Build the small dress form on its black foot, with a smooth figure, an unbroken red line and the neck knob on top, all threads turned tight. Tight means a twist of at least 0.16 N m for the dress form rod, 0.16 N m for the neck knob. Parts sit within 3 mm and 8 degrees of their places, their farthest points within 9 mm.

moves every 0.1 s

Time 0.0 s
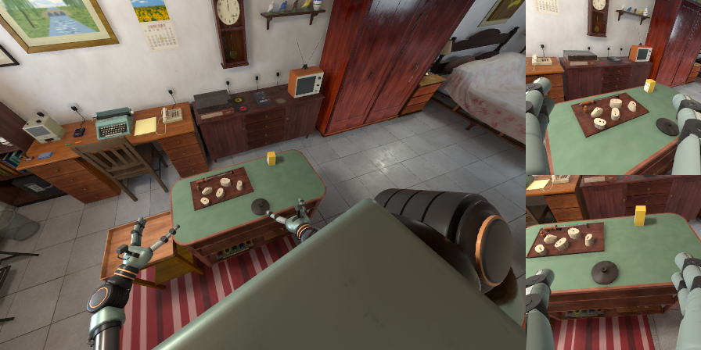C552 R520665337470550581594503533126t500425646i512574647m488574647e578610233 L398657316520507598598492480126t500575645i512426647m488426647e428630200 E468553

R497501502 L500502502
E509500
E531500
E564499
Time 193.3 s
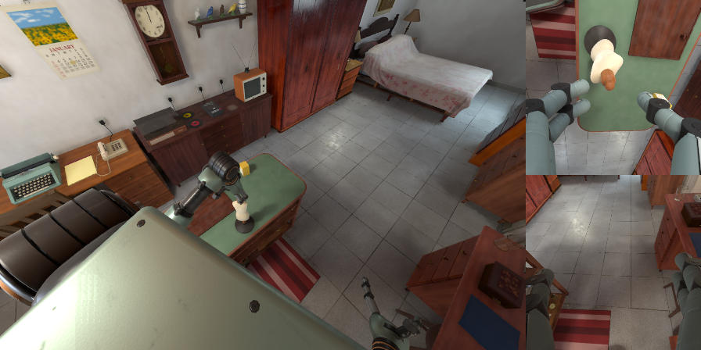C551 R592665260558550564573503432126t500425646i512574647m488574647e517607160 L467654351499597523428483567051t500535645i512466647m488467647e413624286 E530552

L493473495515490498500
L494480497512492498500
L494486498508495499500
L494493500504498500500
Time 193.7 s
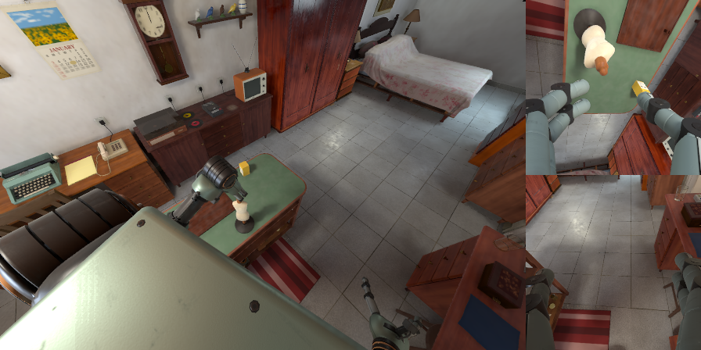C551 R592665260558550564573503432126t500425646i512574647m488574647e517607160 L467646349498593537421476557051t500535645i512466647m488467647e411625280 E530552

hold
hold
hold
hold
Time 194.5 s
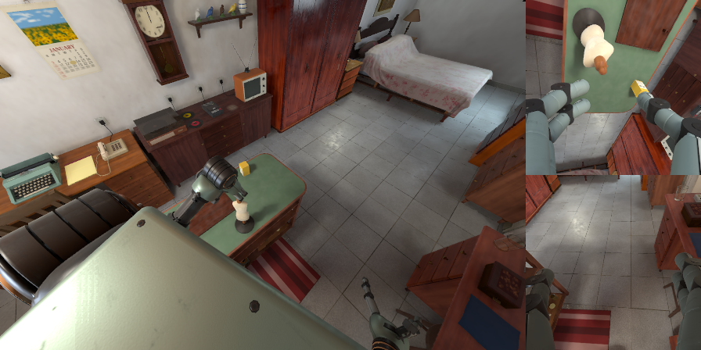C551 R592665260558550564573503432126t500425646i512574647m488574647e517607160 L467645349497593537421475556051t500535645i512466647m488467647e412625279 E530552

hold
hold
hold
hold
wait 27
done
